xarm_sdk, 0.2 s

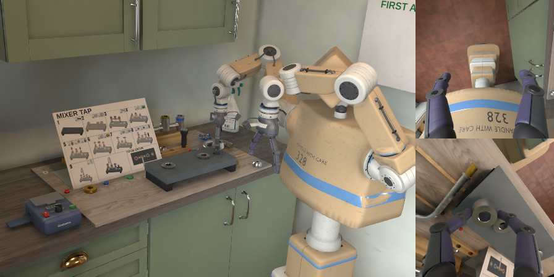R 164 -539 125, 0 0 -100, 55 84 0, 45, tips 0 -32 146, 0 30 146. L 282 -31 273, 0 0 -100, 0 -100 0, 126, tips 0 75 146, 0 -74 147. Base. Camera 1106 1109 864, -44 -82 -35, -89 46 6
right.set_servo_cartesian([163.6, -539.2, 125.1, -179.9, -0.1, 146.7])
right.set_gripper_position(303)
right.move_thumb(0.0, -31.6, 145.9)
right.move_index(0.0, 30.0, 146.5)
left.set_servo_cartesian([282.5, -31.4, 273.5, -179.9, 0.1, 0.0])
left.set_gripper_position(850)
left.move_thumb(0.0, 74.6, 146.0)
left.move_index(0.0, -74.1, 146.5)
base.move(0.0, 0.0, 0.0)

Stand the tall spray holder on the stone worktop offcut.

right.set_servo_cartesian([164.3, -539.1, 119.4, -180.0, 0.0, 146.7])
right.set_gripper_position(203)
right.move_thumb(0.0, -18.2, 143.0)
right.move_index(0.0, 10.3, 141.3)
left.set_servo_cartesian([282.4, -31.2, 273.5, -179.9, 0.1, 0.0])
base.move(0.0, 0.2, 0.0)
